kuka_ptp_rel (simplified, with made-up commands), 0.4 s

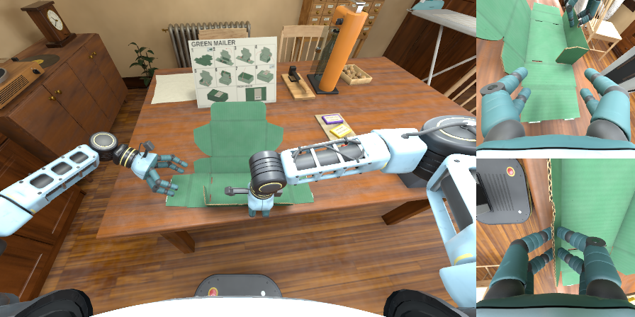R joints 88 31 -105 125 72 -78 96, 347 -57 49, 12 0 -99, 99 0 12, 0, tips 19 -5 129, 19 7 129, -19 8 127, -19 -4 127. L joints 37 61 -50 89 127 -76 11, 429 199 72, -15 -84 -51, -98 5 20, 83, tips 18 50 131, 19 -49 131, -19 -50 131, -19 50 131. Torso joints 624. Base. Head 0 52. Camera 125 1 558, 62 0 -78, 0 -100 0

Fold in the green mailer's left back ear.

R: PTP_REL {A1 0.02, A2 -0.02, A3 0.00, A4 0.15, A5 -0.06, A6 -0.06, A7 0.17}
L: PTP_REL {A1 5.17, A2 -6.39, A3 -1.40, A4 -11.43, A5 -1.90, A6 -6.83, A7 3.11}
L: GRIP(82.3)
L: SET_thumb({thumb_x 0.1, thumb_y -1.2, thumb_z 0.0})
